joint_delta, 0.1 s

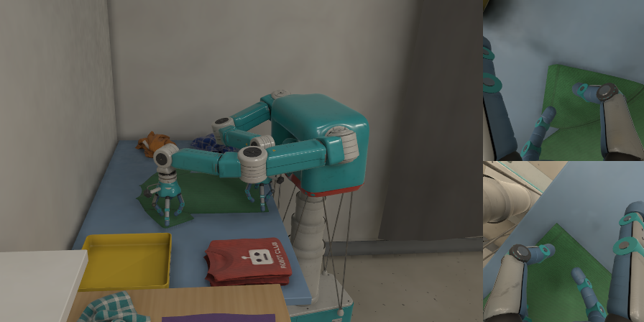R joints 83 -1 -69 95 75 -98 119, 274 112 46, 0 0 -100, 98 -19 0, 34, tips 0 -24 123, 90 0 114, 0 24 123, -90 0 114. L joints 84 22 -66 43 -100 89 26, 613 133 41, -1 1 -100, 98 -20 -1, 34, tips 0 24 123, 96 0 108, 0 -23 123, -96 0 109. Torso joints 351. Base. Camera 774 1445 786, -28 -88 -38, -96 29 4

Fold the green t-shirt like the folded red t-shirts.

R496496493493494506497500t500500500i504500497m500501500r496500497 L497495498489498493493501t500500499i500500500m500500500r500500500 B500500500
